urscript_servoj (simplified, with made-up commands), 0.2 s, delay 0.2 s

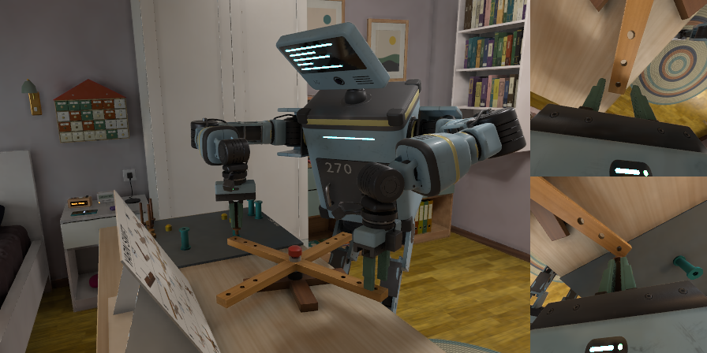R joints 118 42 -95 105 -89 87 23, 492 -201 109, 0 -2 -100, 64 -77 1, 9. L joints 126 34 -115 79 -75 74 -59, 587 236 88, 0 -1 -100, -98 19 0, 46. Torso joints 429. Base. Camera 1341 469 482, -81 -54 -22, -55 84 -3
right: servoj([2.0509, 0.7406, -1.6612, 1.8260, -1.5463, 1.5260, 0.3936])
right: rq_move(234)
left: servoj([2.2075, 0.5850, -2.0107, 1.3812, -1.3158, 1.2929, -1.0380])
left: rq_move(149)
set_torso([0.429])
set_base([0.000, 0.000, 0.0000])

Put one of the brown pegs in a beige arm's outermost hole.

right: rq_move(255)
left: rq_move(255)
